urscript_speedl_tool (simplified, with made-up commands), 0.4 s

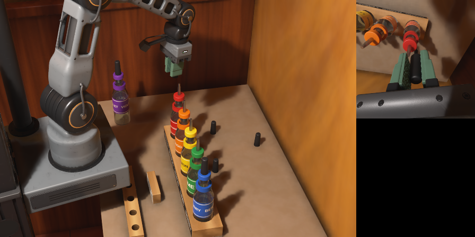R -14 880 1328, -8 100 -5, -53 0 85, 19. Base. Camera 1178, 0 63 78, 100 0 0

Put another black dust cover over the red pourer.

speedl(in_tool([-0.008, -0.035, 0.021, 0.00, 0.01, 0.03]), a=5)
rq_move(215)
set_base([0.000, 0.000, 0.000])
